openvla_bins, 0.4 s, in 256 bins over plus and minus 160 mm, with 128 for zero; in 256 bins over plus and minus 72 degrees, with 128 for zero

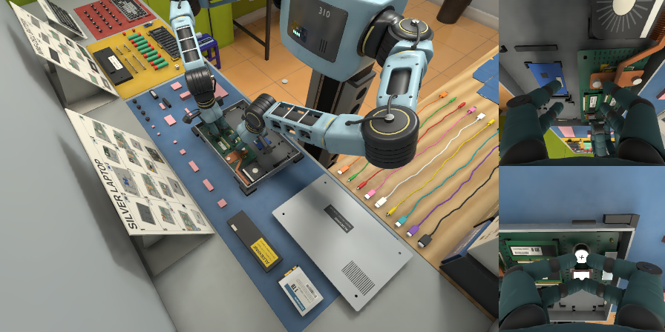R -120 -132 952, 10 50 86, -60 -66 45, 9, tips 19 -13 109, 19 13 109, -19 7 108, -19 -6 108. L -11 -86 891, -20 25 95, -82 49 -30, 57, tips 18 36 131, 19 -36 131, -19 -37 131, -19 36 131. Base. Camera 750, -2 -55 -84

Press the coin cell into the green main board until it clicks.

128 128 128 128 128 128 0 128 128 128 128 128 128 128 128 128 128 128 128 130 127 130 128 128 128 130 128 128 128 128 128 128 128 128 128 128 128 128 128 128 128
